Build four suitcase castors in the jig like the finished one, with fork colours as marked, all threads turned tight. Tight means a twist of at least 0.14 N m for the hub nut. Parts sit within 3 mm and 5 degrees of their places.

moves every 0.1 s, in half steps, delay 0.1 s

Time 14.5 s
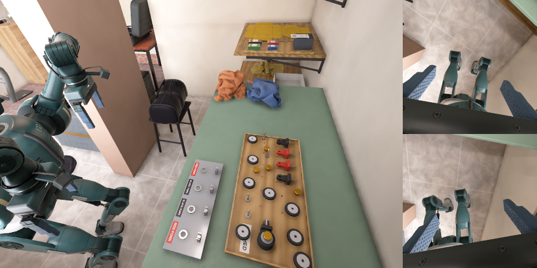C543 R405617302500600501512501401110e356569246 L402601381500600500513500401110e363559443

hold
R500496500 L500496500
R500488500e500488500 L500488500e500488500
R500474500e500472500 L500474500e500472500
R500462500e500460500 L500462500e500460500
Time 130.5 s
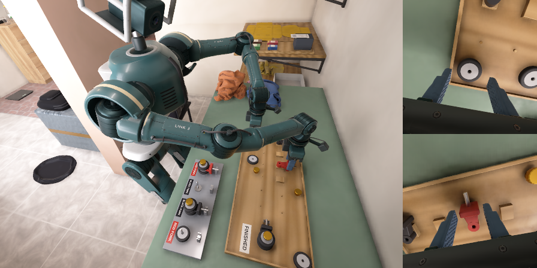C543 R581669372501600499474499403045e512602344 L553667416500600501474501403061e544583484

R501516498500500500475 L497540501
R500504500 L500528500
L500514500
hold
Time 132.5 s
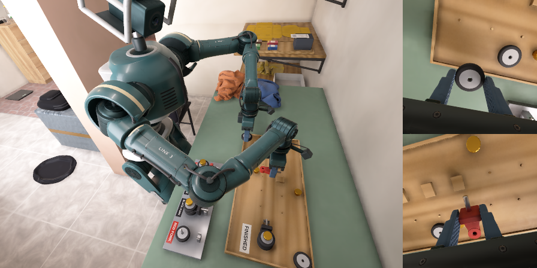C543 R556658354501600499474499403033e498605309 L541658404501600501475501403048e547580476

R409488437 L423474422
R407492436 L420480420
R407494436 L421486418
R407494436 L421490418
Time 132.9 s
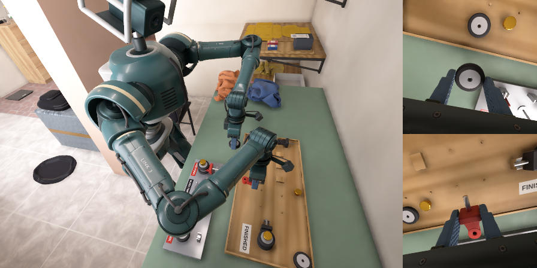C543 R537655341501600499474500403033e483605292 L525653388502600501475501403048e548579458

R407496436 L421492418
R407498436 L420496420
R407500436 L420500420
R409500437 L421504418
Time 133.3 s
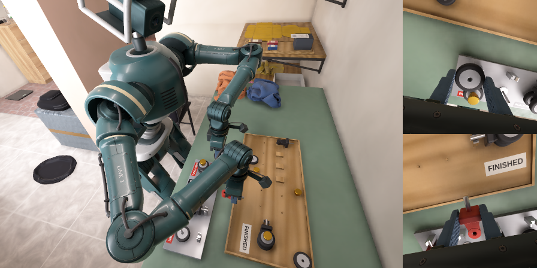C543 R518655328501600499474500403033e463601280 L509652371502600501475501403048e545580437

R409502437 L422508419
R409502437 L422512419499500502500
R409504437 L434516432
R409508437 L451520450
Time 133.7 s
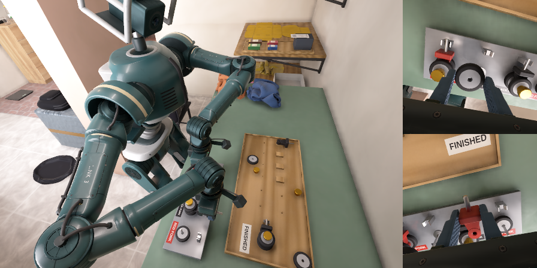C543 R499655314501600500474500403033e438593274 L493654354501600501475501403048e535584416

R422510446 L475516474
R442512459 L491508491
R465508475
R485504490
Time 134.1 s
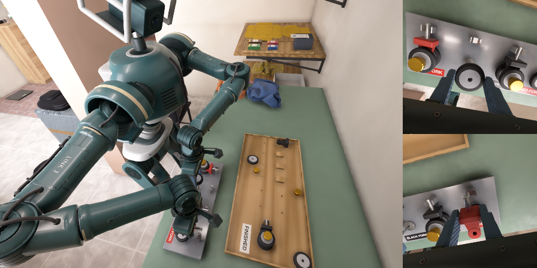C543 R484658304501600500474500403033e417580276 L488657349501600500475501403048e529586409

R496500498499500502500
hold
R503500499
hold
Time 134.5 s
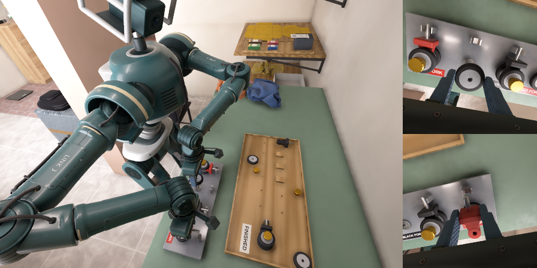C543 R483658304500600500474500403033e417580276 L488657349501600500475501403048e529586409

R503506499 L499506502
R503514499 L501516503
R503520499502498501500 L501522503
R503520499 L500520500
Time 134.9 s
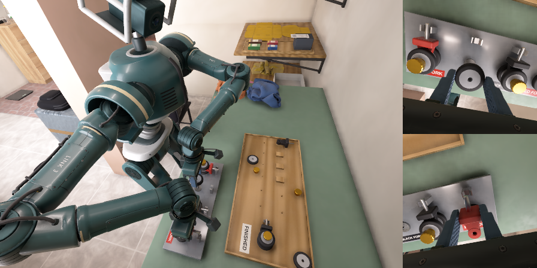C543 R484660303500600500474500403033e417581275 L488659350501600500475501403048e529587409

R500524500 L500526500
R500530500 L500534500
R500532500 L500542500
R500528500 L500544500
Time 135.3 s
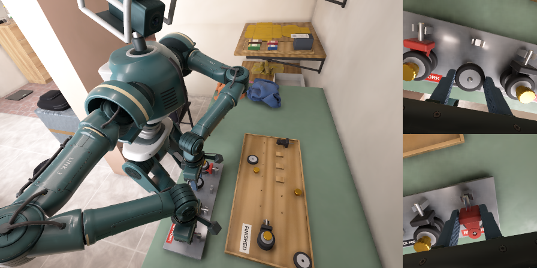C543 R484665303500600500475500403033e419583275 L488665350501600500475501403048e528590409

R500522500 L500536500e495532502
R500514500 L500522500e497532505
R500508500 L500510500e498522504
L500504500
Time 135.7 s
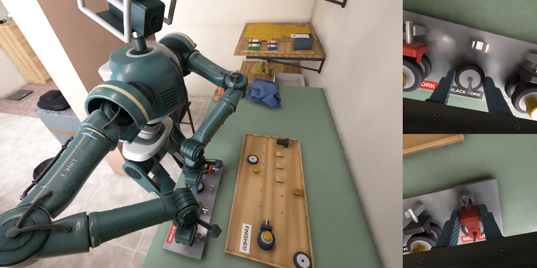C543 R484669303500600500475500403033e421584275 L488671350501600500475501403048e527596409

hold
R500502500500500500500
hold
R500502500500500500510 L500502500502500501510
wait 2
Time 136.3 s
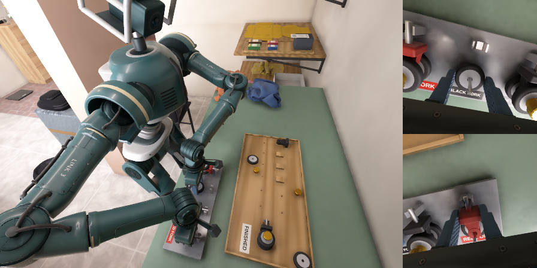C543 R484669303500600500475500403033e420584275 L488672350501600501475501403058e527597409

hold
hold
R500502500
L500498500
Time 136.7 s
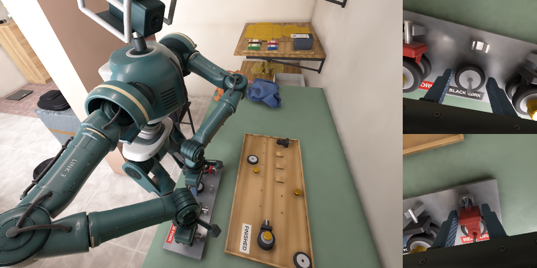C543 R484670303500600500475500403043e420585275 L488672350501600501475501403058e527597409

R500484500 L500484500
R500464500 L500464500
R513442497500504500500 L507440504
R528428494500506500518 L518422509500500500487
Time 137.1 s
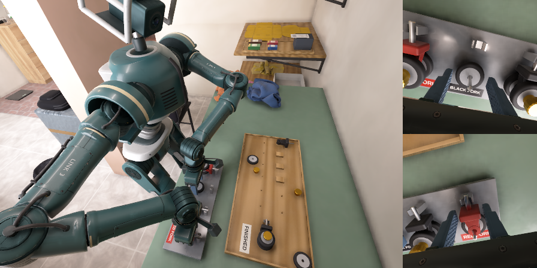C543 R484665303500600500475500403043e419583275 L488667350501600501475501403058e528593410

R557438489500508500500 L544430523
R583464482500508500500 L571456537
R601484478499510502500 L589480546
R606492478499510502500 L594490549
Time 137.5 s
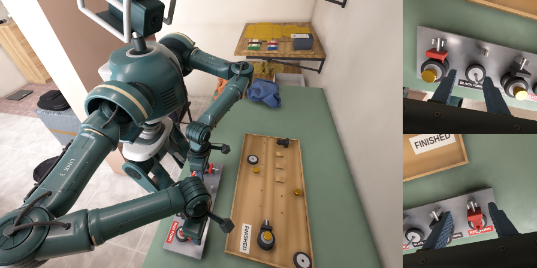C543 R495654301500600500470500405061e425586274 L496655354501600501475501403045e534587416

R603496479500508500500e591532502 L593494550
R603500479501508498500 L593496550
R604502477498508499500 L593498550
R603506479498508499500 L594498549
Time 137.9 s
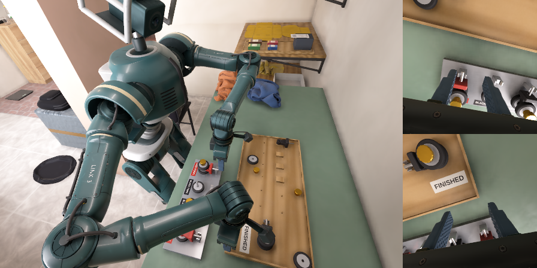C543 R519653296499600501463500407061e449595275 L518653366501600501475501403045e544585436

R603508479498508499500 L594500549
R602510476498510499500 L594502549
R602514476498510499500 L593502550
R601518478501508498500 L593504550
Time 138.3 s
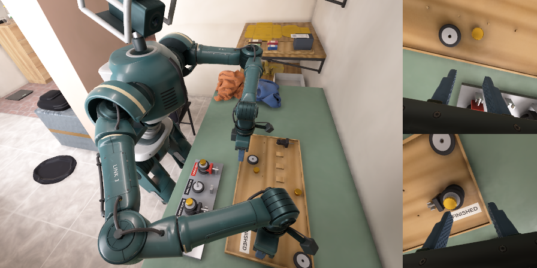C543 R541654292499600500457499410061e468599282 L537653376500600501475501403045e548584450

R601524478499508497500 L592504549
R597530478498508499500 L591506547
R579534482498508499500 L589506546
R557538486498508499500 L592508548
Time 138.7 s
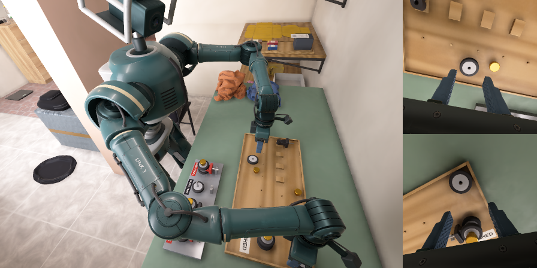C543 R561659288499600501452500412061e488600295 L556654386500600501475501403045e548584459

R532532490498506499500 L592510549
L592512549
L592514548
R499502497 L592518548
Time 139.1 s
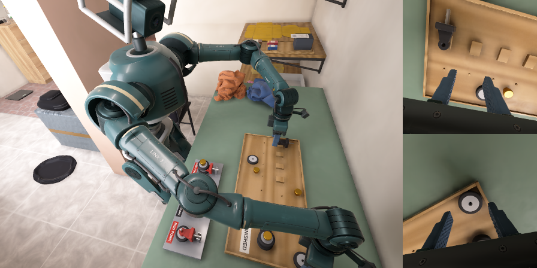C543 R567664287499600500449500414061e494600301 L573656395500600501475501403045e548586463

L578524540
L559528530
L534522517499500497500
hold
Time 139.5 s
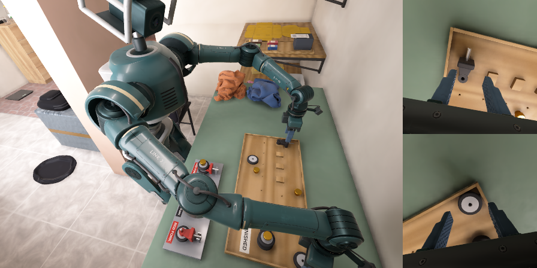C543 R567664286499600500449500414061e493600300 L589660404499600501475501403045e548589463

L502502501
hold
hold
R499510502498506499500 L498512499
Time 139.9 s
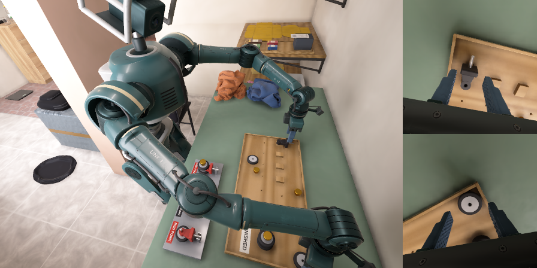C543 R567664286499600500449500414061e493600300 L591662405500600501475501403045e548590463

R499526502498514499500 L497530501
R497540501498512499500 L496544503
R499544502500506500500 L497548501
R500534500 L500538500
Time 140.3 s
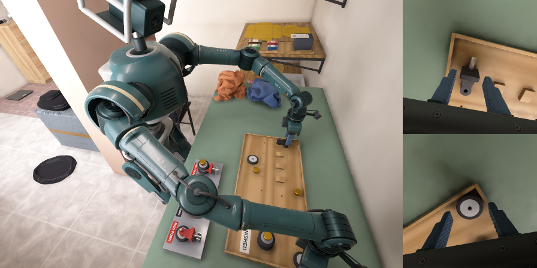C543 R566670287499600499443499418061e493602301 L591668405500600501475501403045e547592462

R500520500 L500524500
hold
L500502500499500502500
R502500501500500500474 L500500500499500502475
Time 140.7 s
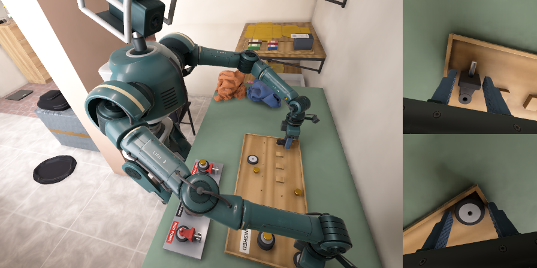C543 R566674287499600499443499418061e494604303 L591672405500600501475501403045e547595461

hold
hold
R500500500 L500500500
hold
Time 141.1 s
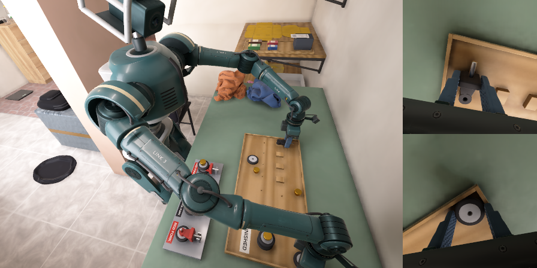C543 R566674287499600499443499418049e494604303 L591672405500600501475501403033e547595461

R500492500 L496490498
R500476500 L493476496
R496448500 L476460485
R490422502 L452450471
R468422506501498498500 L432450458
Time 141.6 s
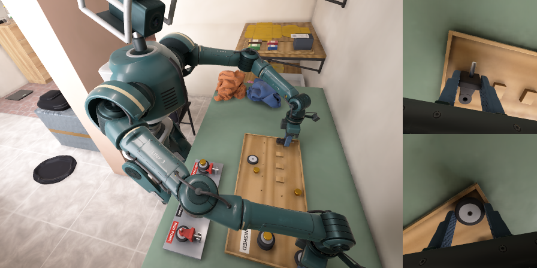C543 R566667287499600499443499418049e491601298 L587667403500600501475501403033e548591463

R436442514 L425458454
R411466519 L419470452
R400478523501498503500 L415476447e502482479
R399486522 L412482448e502482470
